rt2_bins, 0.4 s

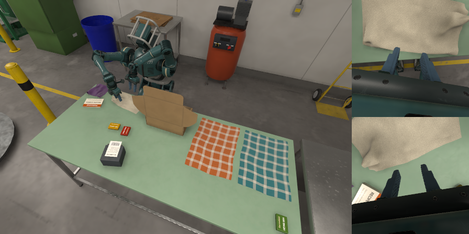R 494 -47 924, -13 5 -99, 34 94 0, 44. L 348 -4 922, 24 -6 -97, -28 -96 0, 44. Base. Camera 1314 737 1857, -64 -23 -74, -36 93 2

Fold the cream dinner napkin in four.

0 120 134 86 128 130 159 153 128 121 86 129 129 148 153 128 128 128
